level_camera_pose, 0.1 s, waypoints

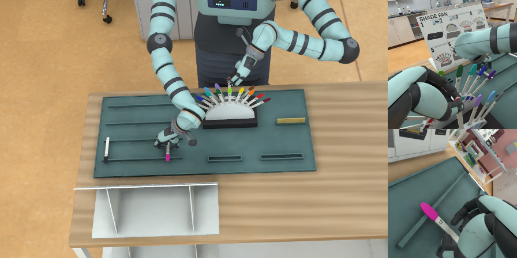R -187 1588 1027, -1 100 0, -100 -1 -1, 10, tips 15 23 91, 15 55 92, 5 37 62. L 45 1414 1194, -58 81 12, 15 -4 99, 0, tips 14 -35 103, 18 -47 102, 3 -45 101. Base. Camera 1605, -5 82 57, 100 6 0
R453897507499600500400499499010t500500500i500500500m500500500 L511854549442581512515496599000t500500500i500500500m500500500 B500500500

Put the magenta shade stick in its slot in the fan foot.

R453897507499600499400499500010 L511855548t501495498i500503499m500501500 B501500500
